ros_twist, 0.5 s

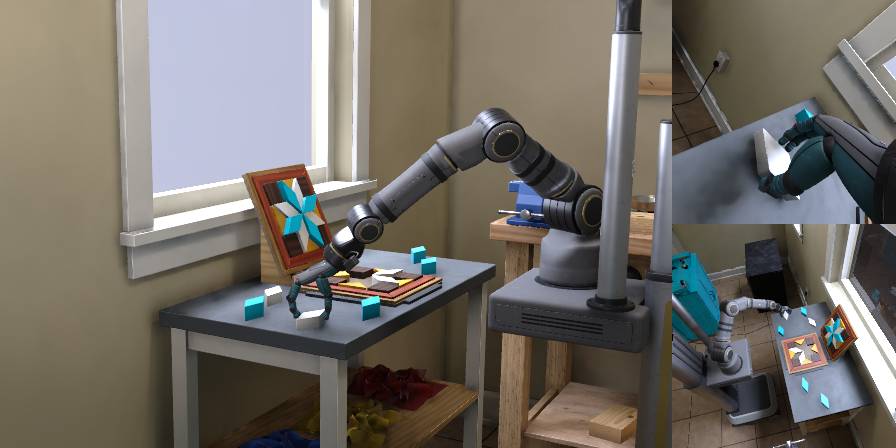R 492 350 28, 0 0 -100, 96 28 0, 48, tips 13 9 105, 18 69 105, 3 70 106. Base. Camera -437 1891 527, 49 -86 -17, -87 -49 1

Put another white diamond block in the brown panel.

twist: {linear: {x: 0.000, y: 0.000, z: 0.000}, angular: {x: 0.00, y: 0.00, z: 0.00}}
gripper: {position: 0.035}
thumb: {thumb_x: 0.000, thumb_y: 0.012, thumb_z: 0.000}
index: {index_x: -0.001, index_y: -0.015, index_z: 0.000}
middle: {middle_x: 0.000, middle_y: -0.017, middle_z: 0.000}
cmd_vel: {linear: {x: 0.000, y: 0.000}, angular: {z: 0.000}}
